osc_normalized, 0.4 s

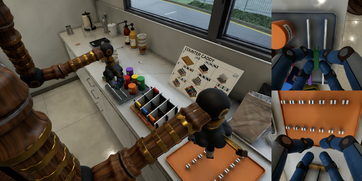R 549 -330 1056, 25 2 -97, -68 71 -16, 25, tips 0 -23 179, 22 0 178, 0 22 178, -23 0 178. L 478 351 952, 6 -1 -100, -70 -71 -4, 16, tips 0 18 179, 18 -1 178, 1 -18 179, -18 1 178. Base. Camera 174 -486 1641, 36 67 -65, 84 -54 -9

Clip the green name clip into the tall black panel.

[0.003, -0.004, -0.003, 0.000, 0.000, 0.000, 0.75, 0.000, 0.000, 0.000, 0.000, 0.000, 0.000, 0.000, 0.000, 0.000, 0.000, 0.000, 0.000, 0.269, -0.475, 0.210, 0.000, 0.000, 0.000, 0.99, 0.000, 0.000, 0.000, 0.000, 0.000, 0.000, 0.000, 0.000, 0.000, 0.000, 0.000, 0.000, 0.000, 0.000, 0.000]
